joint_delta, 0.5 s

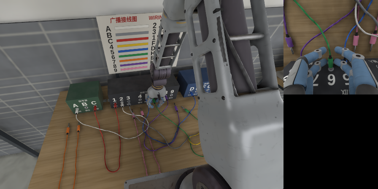R joints -2 40 123 0 13 -88, 714 19 47, 8 0 -100, 0 100 0, 20, tips 19 -18 147, 18 18 147, -18 16 146, -18 -18 147. Torso joints 486. Base. Head -10 47. Camera 251 176 637, 67 -12 -73, -17 -99 0

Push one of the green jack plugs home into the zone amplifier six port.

R500498508491485504485t500509500i500492500m500494501r500506500 B500500500
